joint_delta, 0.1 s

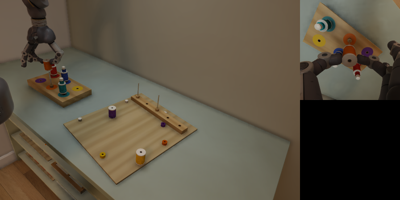R joints -24 49 15 90 -31 50 -83, 555 345 168, 0 -1 -100, -45 89 0, 28, tips 0 -28 157, 30 94 176, 0 23 160, -30 95 176. Torso joints 896. Base. Camera -55 -521 606, 76 37 -53, 49 -87 8

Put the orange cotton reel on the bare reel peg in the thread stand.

R501499501503501494502485t500506498i500500500m500491496r500501500 B500500500
